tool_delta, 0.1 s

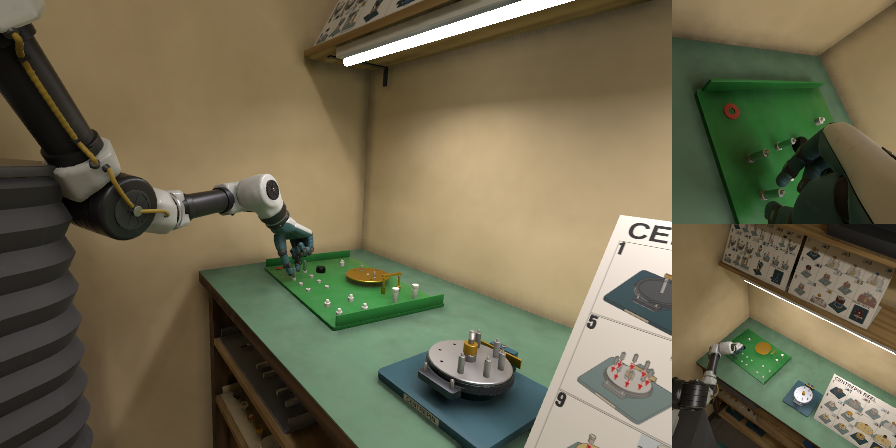R -94 284 891, 18 98 -9, 44 0 90, 7, tips 15 31 124, 15 63 125, 6 43 74, -10 41 66, -21 39 60. Base. Camera 323, 1 19 98, 100 -4 0

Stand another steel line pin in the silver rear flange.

R500500500500500500494t500505500i500496500m500500499r500500500l500500500 B500500500
